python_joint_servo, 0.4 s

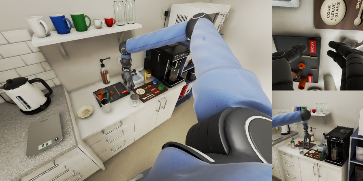R joints 104 51 -121 100 -68 5 -40, 767 -403 93, 2 0 -100, -100 4 -2, 61, tips 0 -43 176, 15 41 178, -15 41 178. Torso joints 723. Base. Head -34 44. Camera 125 -54 743, 59 -41 -69, -57 -82 0
arm.servo_j([1.822, 0.887, -2.114, 1.738, -1.191, 0.081, -0.700])
arm.gripper.move(0.061)
arm.move_thumb(0.000, -0.043, 0.176)
arm.move_index(0.015, 0.041, 0.178)
arm.move_middle(-0.015, 0.041, 0.178)
torso.move(0.723)
base.move(0.000, 0.000, 0.000)
head.move(-0.601, 0.760)

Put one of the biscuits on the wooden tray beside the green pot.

arm.servo_j([1.769, 0.797, -2.123, 1.661, -1.154, 0.099, -0.705])
arm.move_index(0.015, 0.042, 0.178)
head.move(-0.600, 0.759)
